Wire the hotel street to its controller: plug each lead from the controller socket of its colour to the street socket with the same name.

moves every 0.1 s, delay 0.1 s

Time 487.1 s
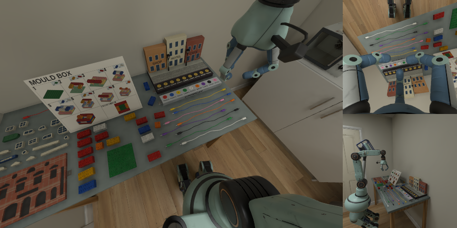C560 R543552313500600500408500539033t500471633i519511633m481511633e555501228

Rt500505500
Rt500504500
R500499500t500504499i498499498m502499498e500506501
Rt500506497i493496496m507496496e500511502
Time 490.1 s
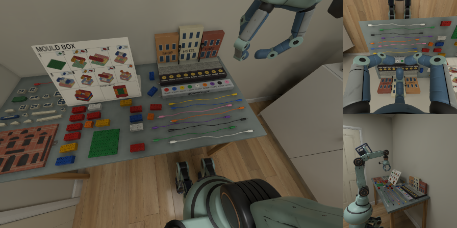C560 R544536311500600500408500539023t500480632i517510632m483510632e554501229

B501494507
hold
hold
hold
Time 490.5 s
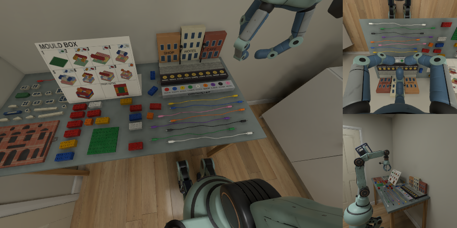C560 R544536311500600500408500539023t500480633i517510632m483510632e555501229

hold
hold
R500500500
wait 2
R500509514
R499519529
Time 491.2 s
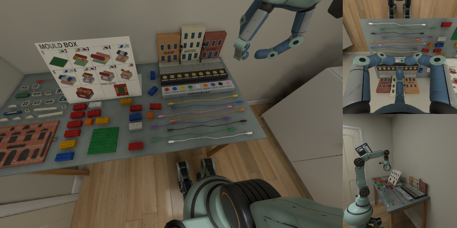C560 R544536311500600500408500539023t500480633i517510632m483510632e555501229

R498528543
R498533550
R499535552
R499536554501499500500
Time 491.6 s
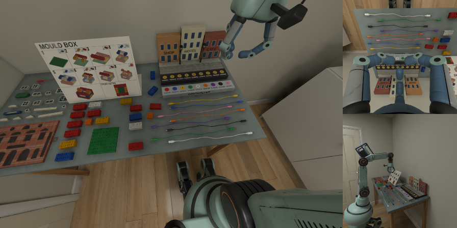C560 R543547327500600499408500539023t500480633i517510632m483510632e553501243

R499535554
R498535553
R498535552
R499535553501499500500
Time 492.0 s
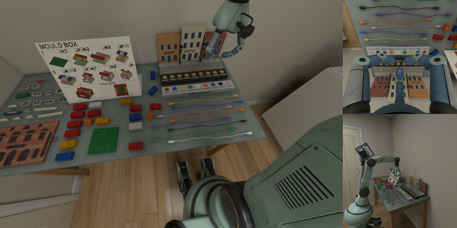C560 R543562350500600499408500538023t500480633i517510632m483510632e551505265

R499535553
R498532550
R498527542
R499521531
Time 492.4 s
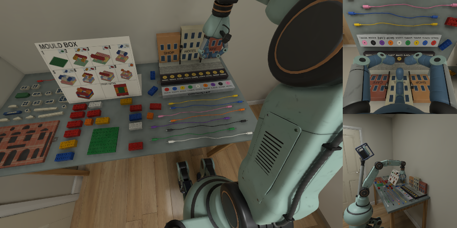C560 R542577372500600499407500537023t500480632i517510632m483510632e549516286

R500512517
R500505505
R500502500
hold
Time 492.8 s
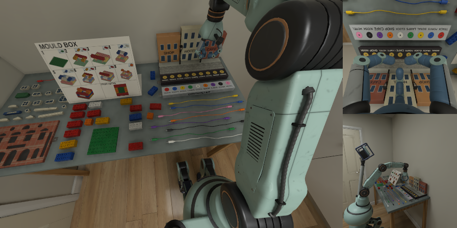C560 R542583381500600500407500537023t500480633i517510632m483510632e549522295

hold
hold
R518508493500506500500
R537518487500514500500
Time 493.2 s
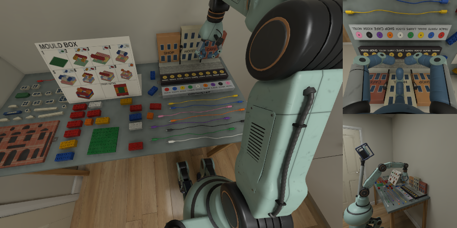C560 R543584381500600500408500538023t500480632i517510632m483510632e549522294

R548522483500521500500
R551524481500527500500
R551525481500530499500
R552526482500532499500
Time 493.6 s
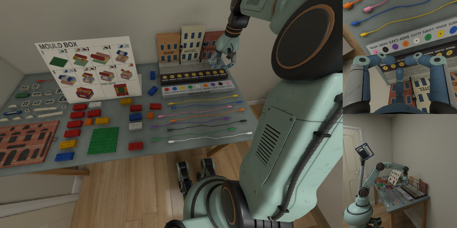C560 R563594373499600500426499567023t500480632i517510632m483510632e555518289

R553527481500533499500
R551528482500532500500
R545533484499528500500
R540538486499524499500
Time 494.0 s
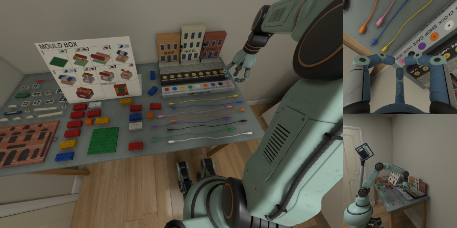C560 R585606366499600500465499594023t500480632i517510632m483510632e561516286

R529534490500516499500
R520528492500509499500
R511520495500504499500
R503512499
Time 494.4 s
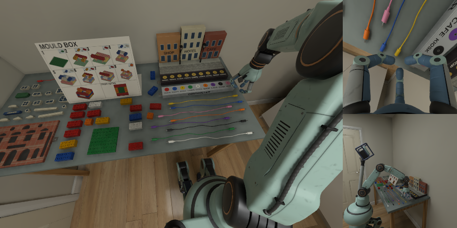C560 R597620361500600500486500599023t500480632i517510632m483510632e566519289

R500507500
R499505500
hold
hold
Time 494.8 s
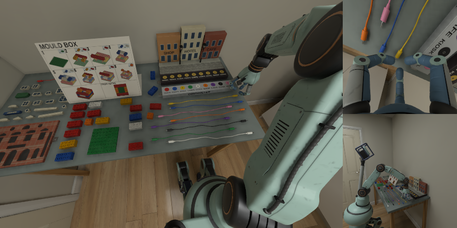C560 R597623361500600500486500599023t500480632i517510632m483510632e567520290

hold
R499508501
R498516501500499500500
R498519501
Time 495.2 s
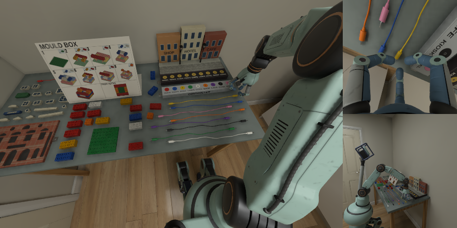C560 R597625362500600500486500599023t500480632i517510632m483510632e567520291

R498518501500499500500
R498517501
R499516501
R500514500
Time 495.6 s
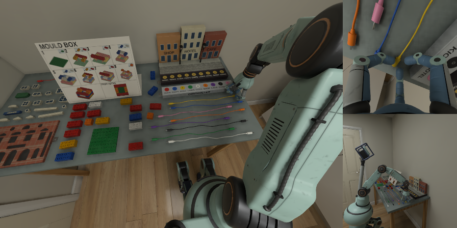C560 R596633362500600500485500599023t500480632i517510632m483510632e568523294

R500510500
R500504500
R500503499
Ri500501501m500501501
Rt500500501
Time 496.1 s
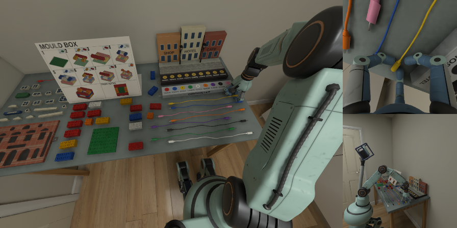C560 R596636362500600500485500599023t500480632i517510632m483510632e568524296

Rt500505501i497498501m503498501
R500502500
Ri496498501m504498501
Rt500503500i496498500m504498500
Rt500501499i498499499m503499499
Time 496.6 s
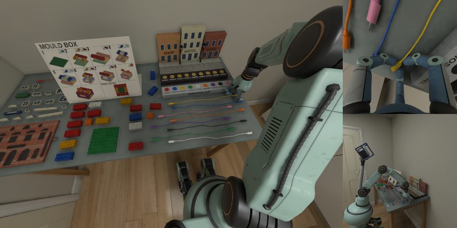C560 R596636362500600500485500599015t500485633i514508632m486508633e568524296

Rt500504498i495497497m505497497
R500502500t500505497i493496495m507496495
R500498500
R500494500m505496497
R500489500t500505497i497497498
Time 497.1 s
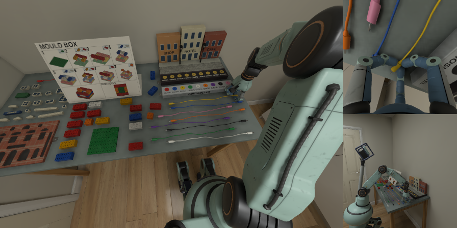C560 R596636362500600500485500599009t500486632i509507630m490508630e568524296

R500486500
R501484500
R501485500
R500490500
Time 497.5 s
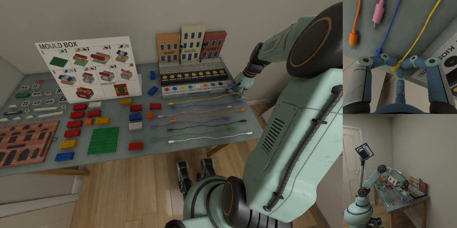C560 R596630362500600500485500599008t500486632i508507630m491508630e568522293

hold
hold
hold
R499485500t500509495i493494495m508493494
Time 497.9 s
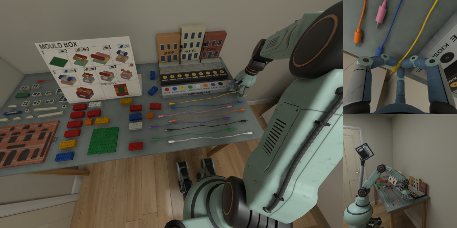C560 R596627362500600500485500599008t500486632i508507630m491508630e567522292

R495470500500500501500t500514490i487490488m514489487
R478469499501500505500t500515489i486489486m515488485
R460476497502501510500t500516490i486488487m515487486
R449485497503501515500m514487486
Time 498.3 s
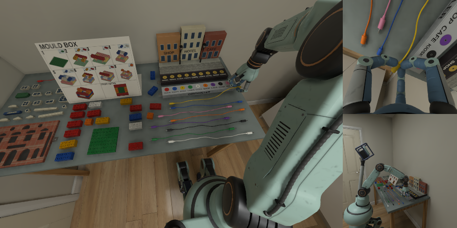C560 R589617362495600501485498599006t500487631i506507629m493508630e565518288

R445492497503501518500
R444496496504502520500i487488486
R445498496504502522500
R447498497504502523500
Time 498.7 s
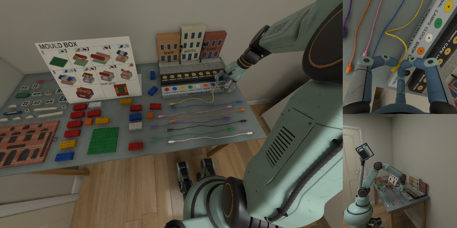C560 R565613360470595507489489599005t500487631i506507630m493508630e561514283

R448498497504502523500
R447498496504502523500
R447499496504501523500
R445499497503501523500
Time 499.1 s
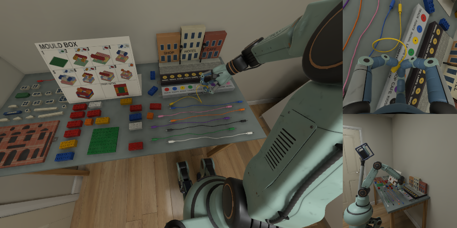C560 R542612359441580513496481598005t500487631i506507630m493508630e559513281

R442499499503502523500
R443499503503502520500
R447499510503501517500i487487485m514486485
R466503527502500512500
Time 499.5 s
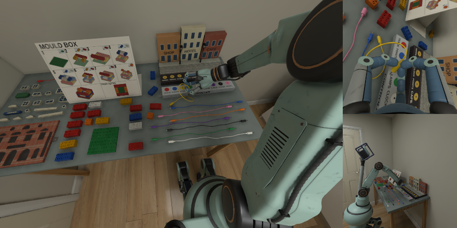C560 R517610360421558517504477597005t500487631i506507630m493508630e557515285

R486509540501500508500
R497518532
R500524515
R501519504t500514491i488488486m512487486
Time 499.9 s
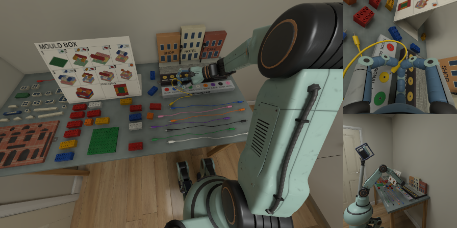C560 R510615372415550517506476597005t500487631i506507630m493508630e556524296

R501512501t500511494i492490490m508489490
R500507500500501500500
hold
R500501499
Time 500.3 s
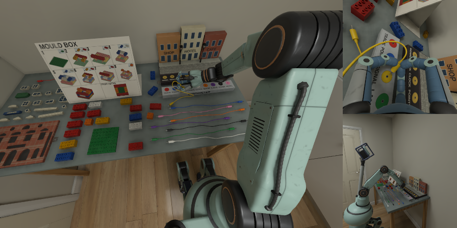C560 R510620372415550518507476597005t500487632i506507630m493508630e556527300

hold
hold
hold
hold
